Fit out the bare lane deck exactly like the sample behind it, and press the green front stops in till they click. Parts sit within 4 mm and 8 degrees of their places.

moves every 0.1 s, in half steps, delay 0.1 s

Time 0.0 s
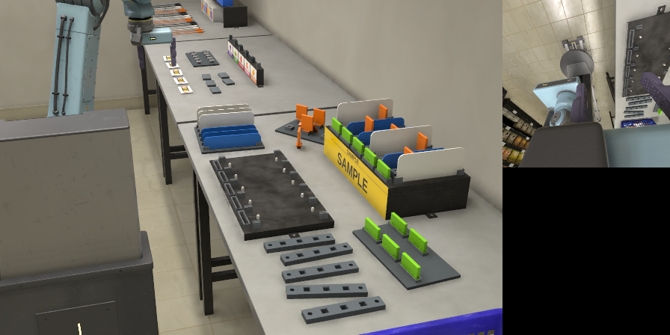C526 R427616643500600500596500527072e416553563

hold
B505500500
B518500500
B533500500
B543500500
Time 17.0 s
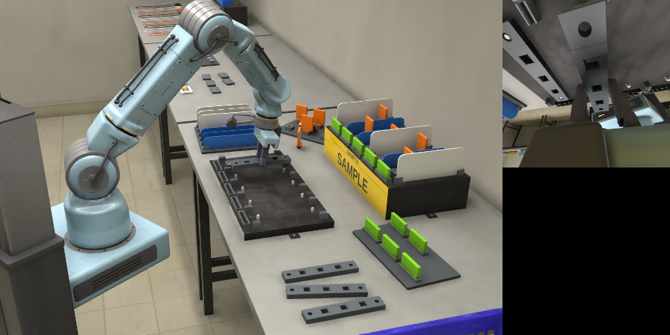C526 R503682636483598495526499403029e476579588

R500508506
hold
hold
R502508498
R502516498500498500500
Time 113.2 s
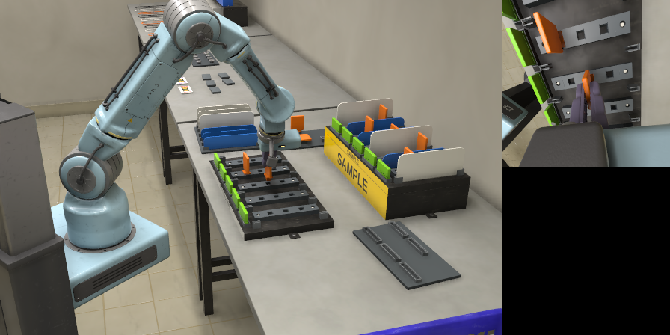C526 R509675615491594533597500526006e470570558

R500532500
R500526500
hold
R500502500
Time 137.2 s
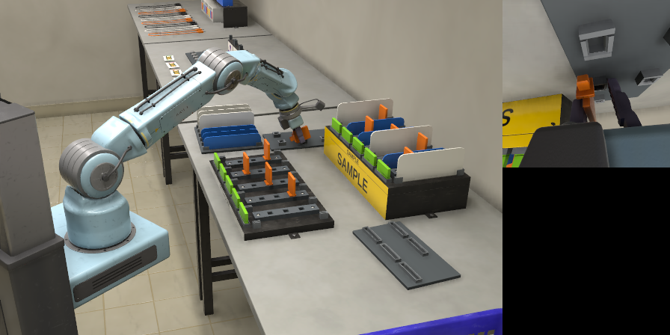C526 R537691694535593510474500597033e479614625

hold
hold
hold
R500498500
R506492500
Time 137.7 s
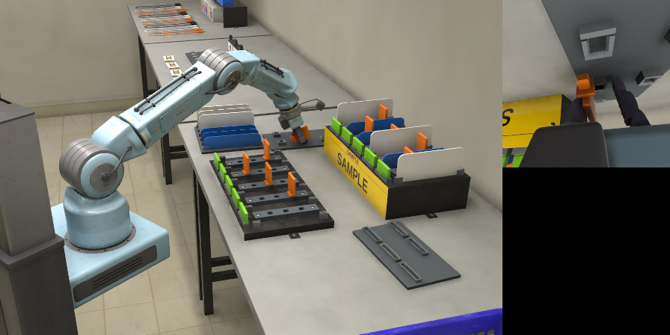C526 R537691694535593510474500597035e479614625

R512484503
R512488501
R504496500
hold
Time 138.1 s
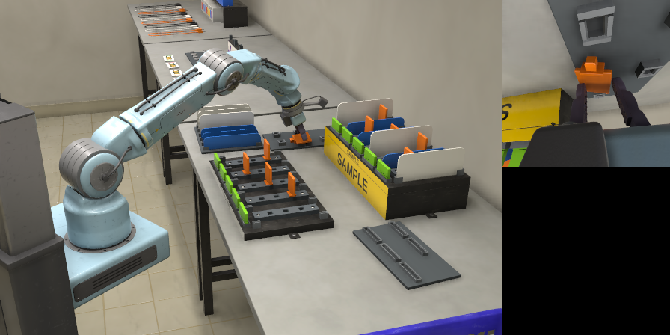C526 R539689694535593510474500597035e479615625

hold
R490492493500508500523
R477486486500516502500
R467486482500520500500e487464491
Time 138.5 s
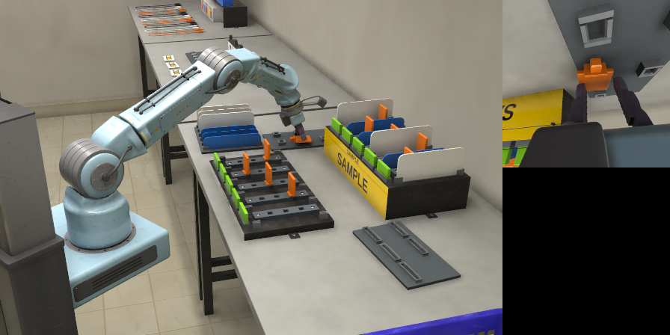C526 R537687693535593508479499598047e477611624

R467496480500522500500e486468493
R479500487
R492500495500504500500
hold
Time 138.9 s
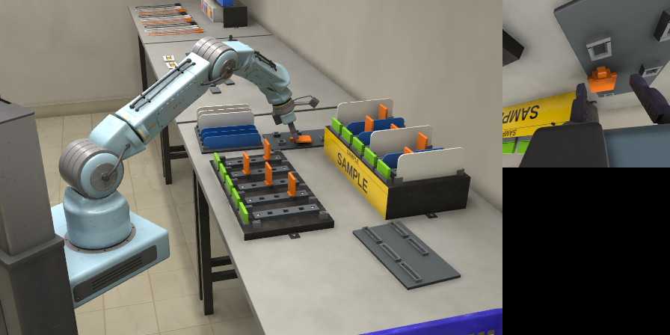C526 R532687690536593504489499599058e476607623

hold
R508512503500504500500
R514524505500506500500
R513528509
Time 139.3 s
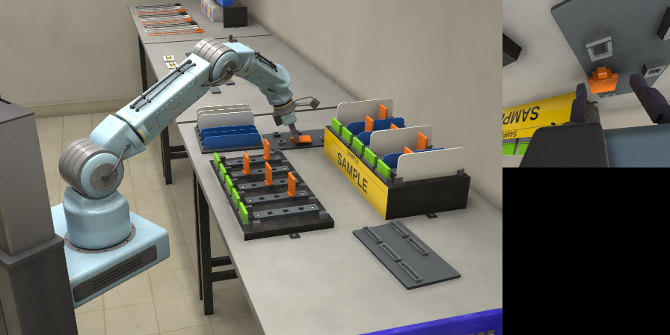C526 R534689690536593503492499600058e476610624

R508522507500502500500
R504512504
hold
hold
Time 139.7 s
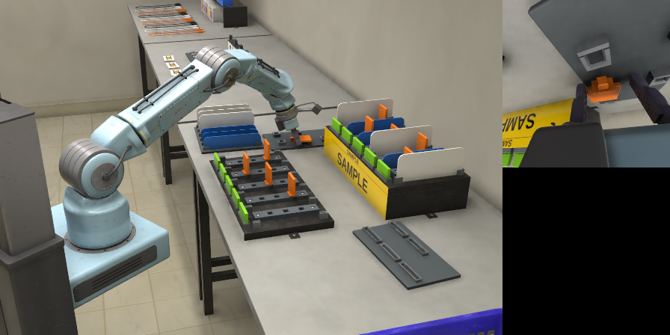C526 R535692691536593503493499600058e477613626

R500500500500500500460
R500500500500500500460
R500500500500500500460
R500500500500500500460
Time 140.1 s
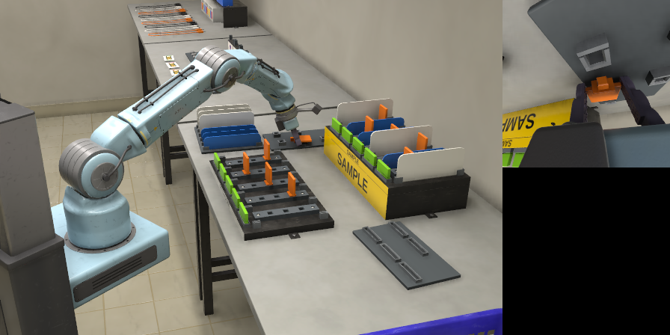C526 R535692691536593503493499600043e477613626

R500500500500500500490
R500500500500500500490
R500500500500500500490
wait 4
R501466490500506500500
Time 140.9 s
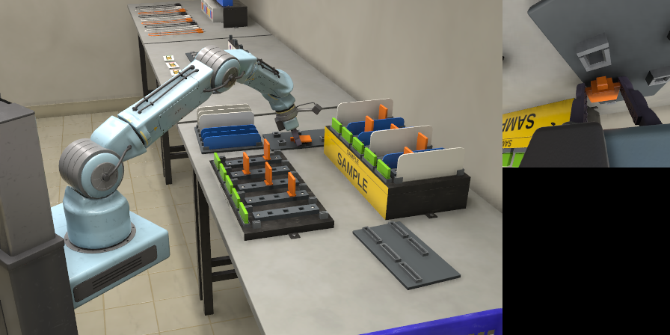C526 R535692691536593503493499600043e477613626

R504436474504516502500
R506442436510538507500
R511474398513562511500
R512490379515574513500
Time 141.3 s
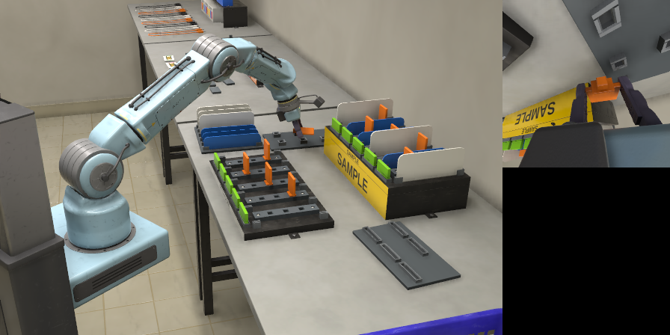C526 R536682682533594500513495599043e476605621

R510496376517576513500
R510502376517576513500
R510502376515576511500
R510500378513576511500
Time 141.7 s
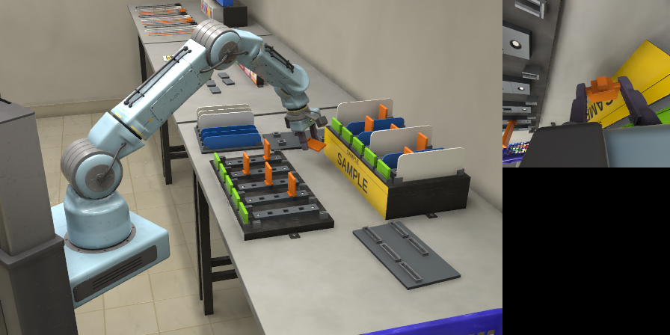C526 R539682651521598497571487569043e479591603

R512500379511576511500
R512502377511578511500
R510502376509578509500
R510500378505576508500
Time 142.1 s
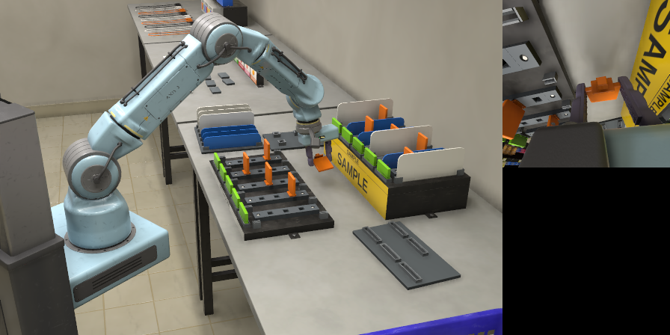C526 R541682625511599496598489517043e480584590

R510500378503576508500
R512500375501578508500
R512500377501578510500
R512502379499578510500
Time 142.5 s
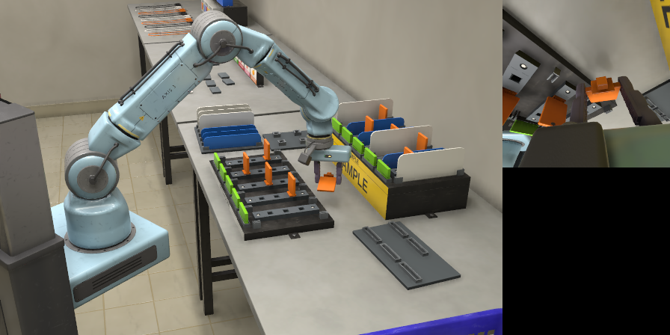C526 R543682601503600494594495466043e481582582

R510502378495576510500
R510500376495578510500
R510502382497576510500
R509510392497568508500
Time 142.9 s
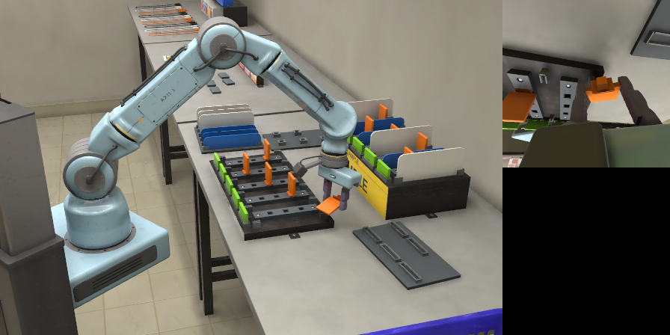C526 R546683571490599495553501415043e485584571

R508520408496558506500
R506540444498536504500
R503554478500514502500
R500552496
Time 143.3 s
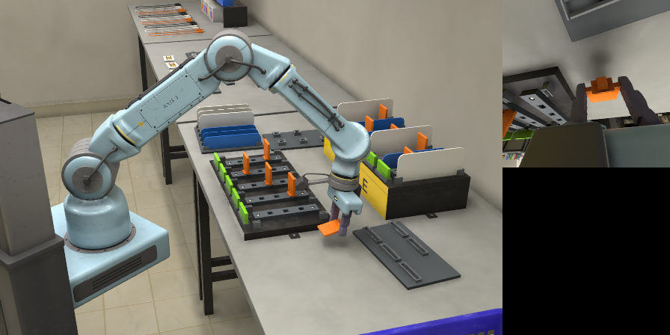C526 R547690558485599497526501403043e490590565

R500538502498500500500
R500518502
hold
hold
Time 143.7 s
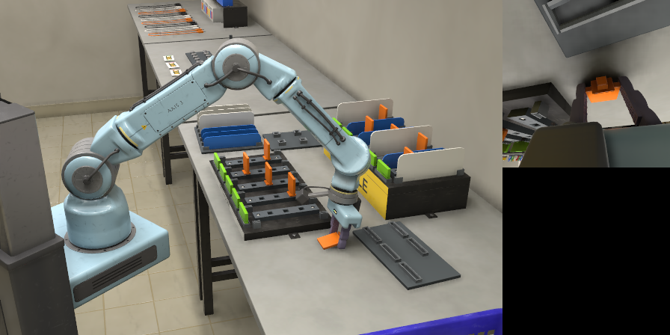C526 R547695558485599496526500403043e492593566

R500500502500500500515
hold
R500500502
hold
hold
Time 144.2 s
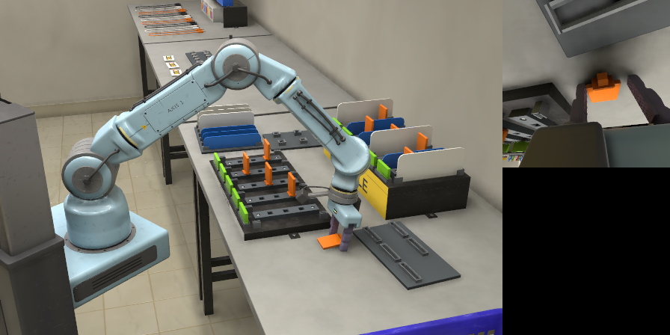C526 R547695558485599496526500403058e492593566

hold
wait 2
R496494500505500482500
R494488500510500465500
R492488499513502455500
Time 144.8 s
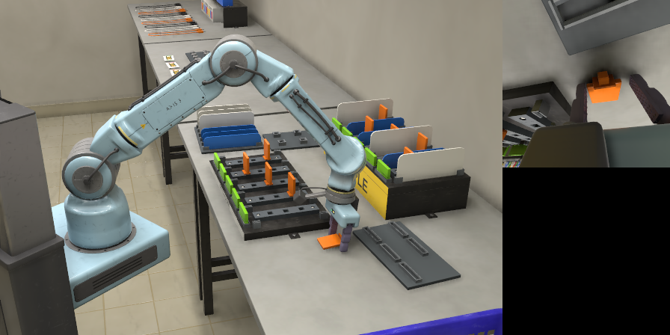C526 R547695559494600499526500403058e491591565

R494496500513502453500
R492498497511502453500
R492496495511502453500
R494496496511500453500
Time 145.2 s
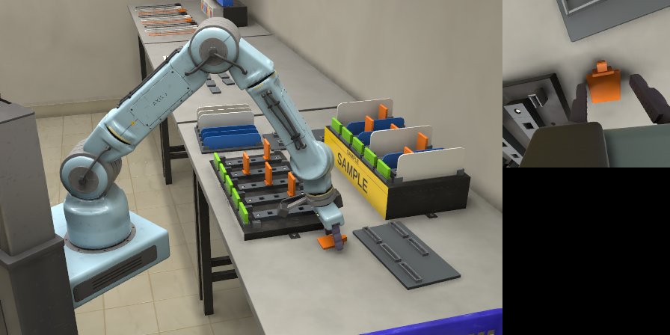C526 R545693558533594509525501403058e480579552

R496502496508500462500
R498508496508500474500
R500510498505500488500
R500506498502500496460
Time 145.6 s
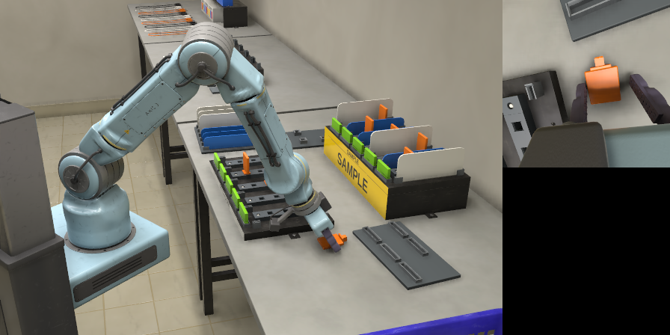C526 R544695557551585513525501403058e479581537

R500500500500500500460
R502500500500500500460
R502500500500500500460
R500500500500500500490
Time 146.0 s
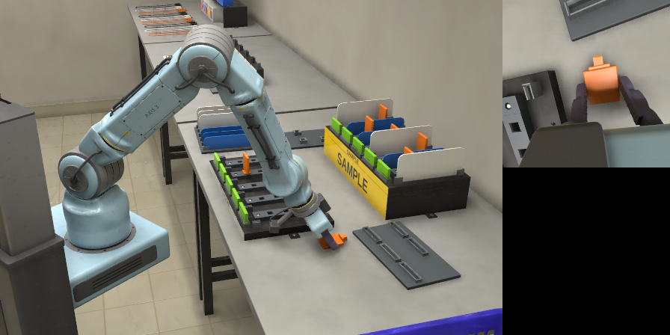C526 R544695557551585513525501403043e479581536

R500500500500500500490
R500500500500500500490
hold
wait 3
R498468502500500504500
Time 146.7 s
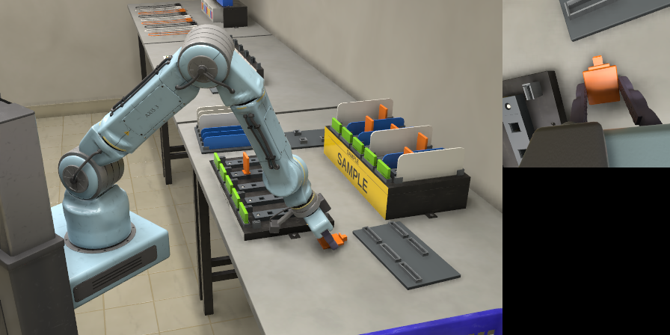C526 R544695557551585513525501403043e479581536

R492440503497500510500
R481446513492500524500
R473476518490500537500e488474591
R470486522489500543500e497488582
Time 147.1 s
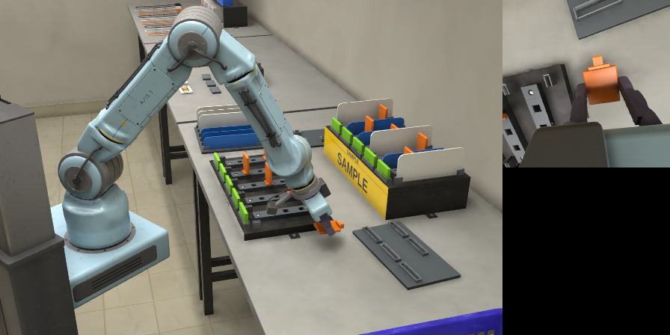C526 R541685560536593510525501403043e473573551

R465486518487500545500
R462488524487498549500
R458488525486498555500
R458486525484500555500
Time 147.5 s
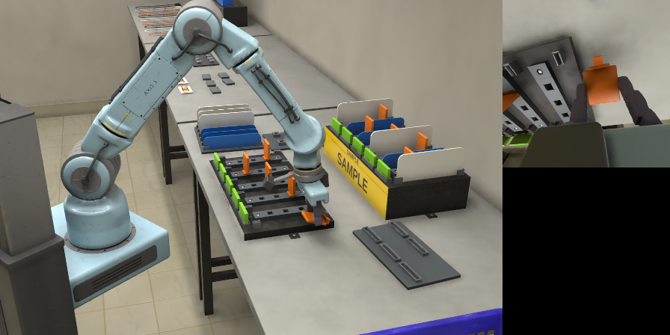C526 R532682564500600501525500403043e474574564

R458484527484500557500
R456486527486498557500
R456484527486498557500
R456482527486498559500
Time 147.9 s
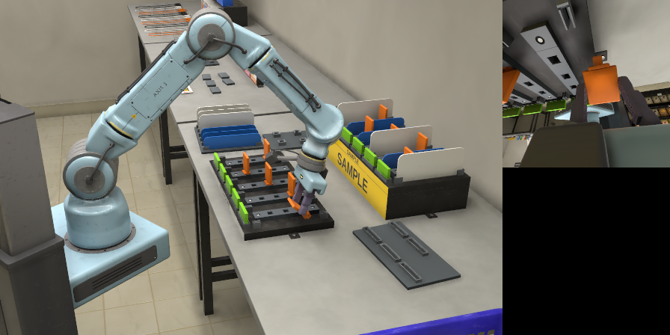C526 R523678570460591489525500403043e480580572

R458482529486498559500
R458480529486500561500
R456478529486500561500
R462488528486498555500
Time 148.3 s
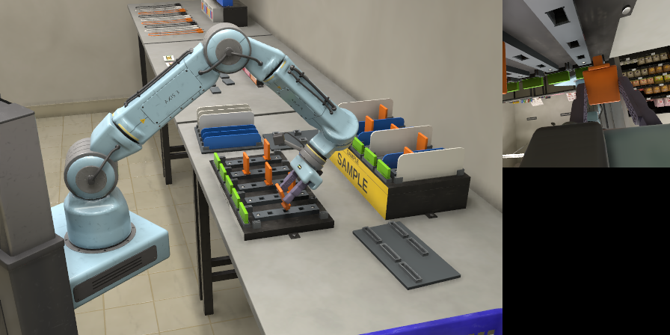C526 R514673576426564481525500403043e488590579

R468508524489498545500
R479520517492500534500
R489514507
hold
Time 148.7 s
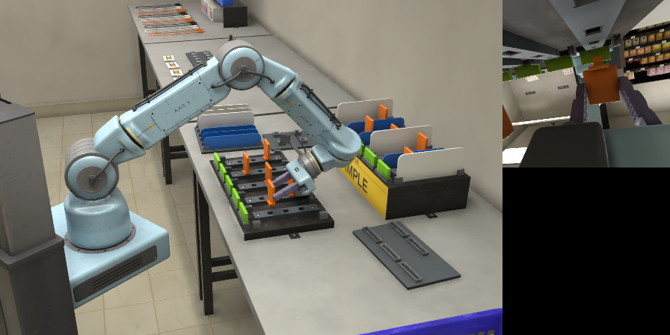C526 R509675580413543477526500403043e494599582

hold
hold
R500508498500500502500
R498518498500498504500
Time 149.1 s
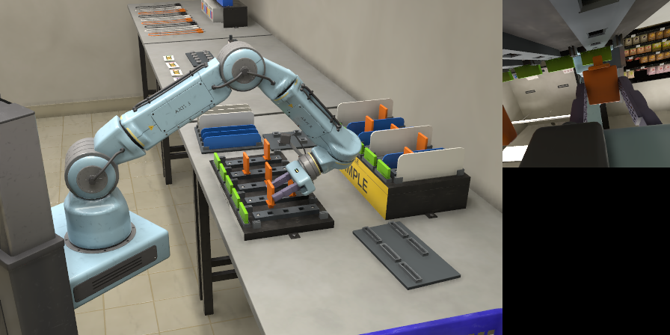C526 R509676580413543477526500403043e494600582

R498530498
R500534500
R500524500
hold
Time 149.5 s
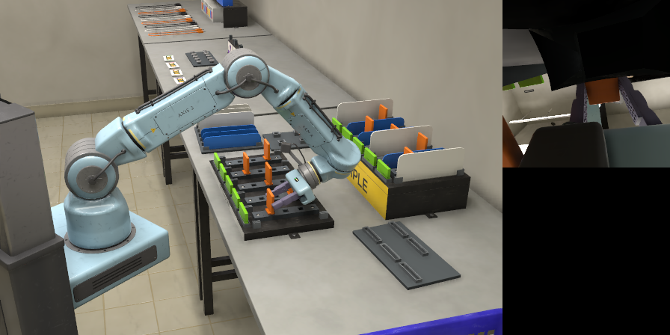C526 R509681580412541476526500404043e496604583

hold
hold
R500502500500500500515
R500502502
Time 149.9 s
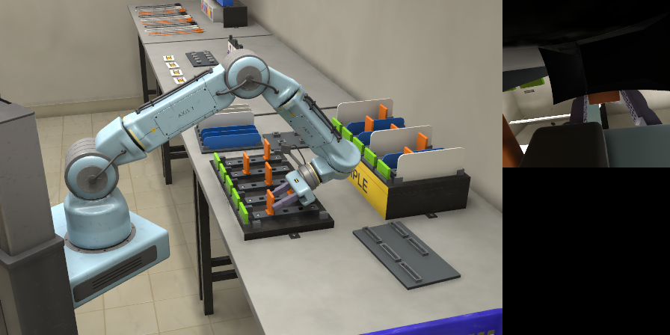C526 R509682580412541476527500404046e496604583

hold
hold
hold
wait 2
R500462500
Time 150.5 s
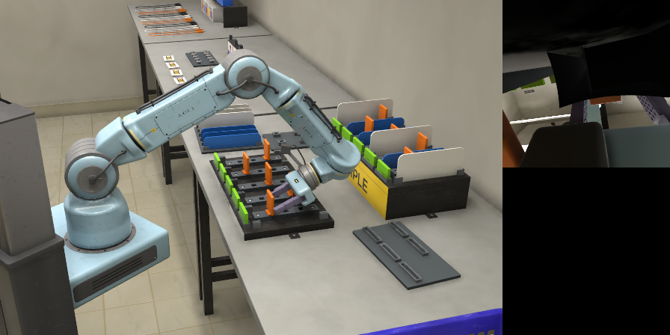C526 R509682580412541476527500404058e496604583

R501426508500502498500
R505420544495514488500
R512442585487526477478
R515460613484534469500
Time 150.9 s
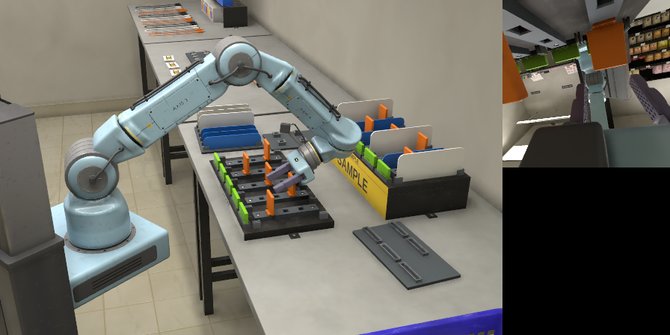C526 R510667589414548482517494402055e490594585

R516474625482540465500
R520484630482542465500
R521490634482544467500
R520498630484546469500
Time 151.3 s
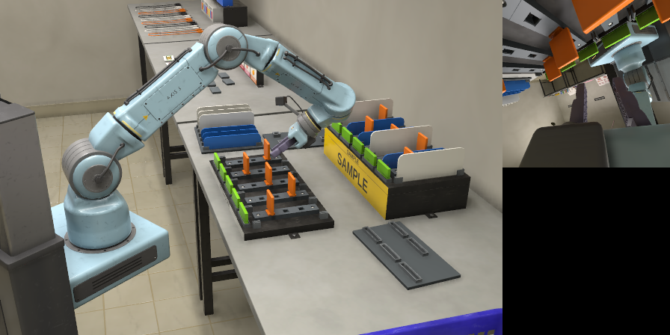C526 R514663617426568499483480403036e481591599

R521508632486548471500
R522518630490550473500
R521526634492552473500
R522532630496552476500
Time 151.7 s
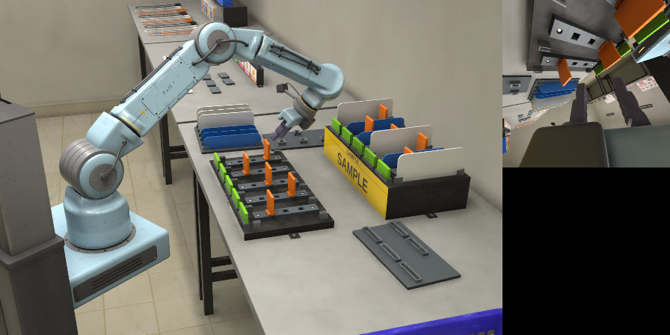C526 R518666646445582517445479419036e474594614

R522536628497552478500e465538574
R522542624497552480500e465546574
R522544624499552480500
R524548622501552480500
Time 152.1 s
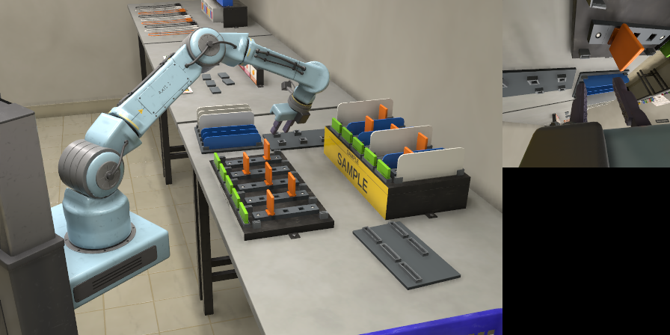C526 R522673673467589532417488446036e467604629

R522550620503550482500
R519546603503544484500
R517538579503536486500
R509522545503520492500
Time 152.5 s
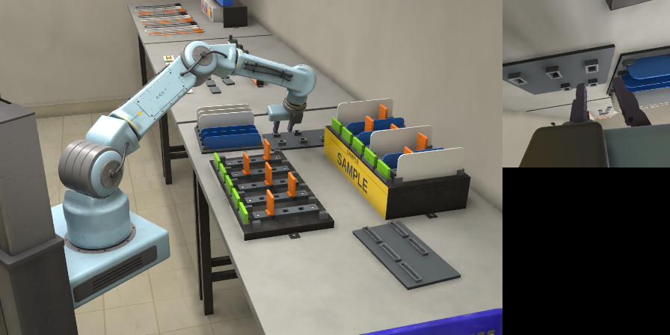C526 R526682696489591541403499476036e461616640

R505510512
hold
hold
hold
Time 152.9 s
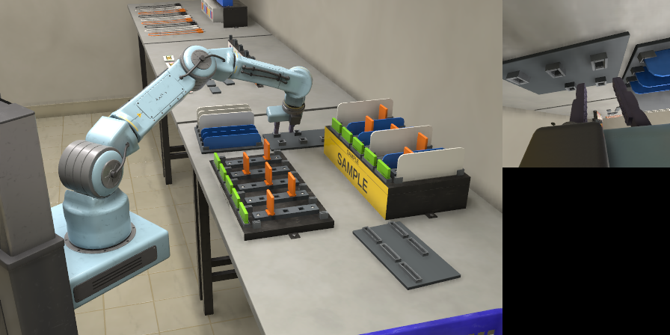C526 R527684697491590542402500478036e461617641

R500500500
R496510500500502500500
R486528497
R484538497
R488540497
